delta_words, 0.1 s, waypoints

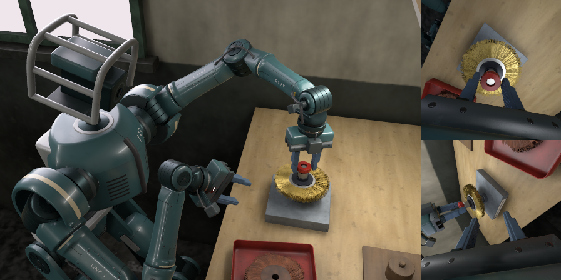R 60 803 845, 71 60 37, -53 80 -27, 50. L 237 799 937, -2 100 2, 98 2 17, 43. Base. Camera 1800, -1 60 80, 100 2 0

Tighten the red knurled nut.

R right 0 tipaway 0 L right 1 cw 1 B500500500
